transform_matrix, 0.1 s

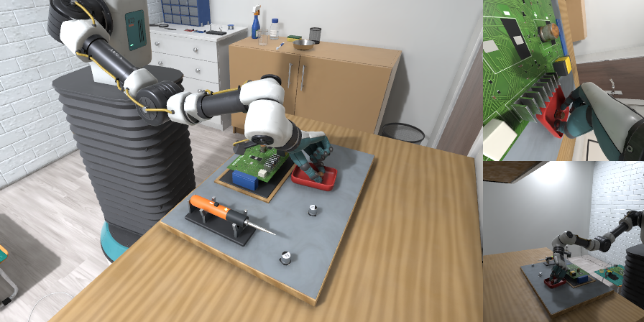R 741 -199 42, 61 0 -79, 1 100 0, 13, tips 15 27 125, 15 65 126, 7 44 73, -10 40 65, -21 39 58. Base. Camera 793 -788 475, -33 75 -58, 92 39 -1
matrix: -0.792 0.013 0.611 0.741 0.013 1.000 -0.005 -0.199 -0.611 0.004 -0.792 0.042; gripper: 0.013; thumb: 0.015 0.027 0.125; index: 0.015 0.065 0.126; middle: 0.007 0.044 0.073; ring: -0.010 0.040 0.065; little: -0.021 0.039 0.058
base: 0.000 0.000 0.000

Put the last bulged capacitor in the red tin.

matrix: -0.792 0.014 0.611 0.741 0.013 1.000 -0.005 -0.199 -0.611 0.004 -0.792 0.044; gripper: 0.012; thumb: 0.015 0.028 0.125; index: 0.015 0.066 0.126; middle: 0.006 0.044 0.074; ring: -0.010 0.040 0.066; little: -0.021 0.039 0.060
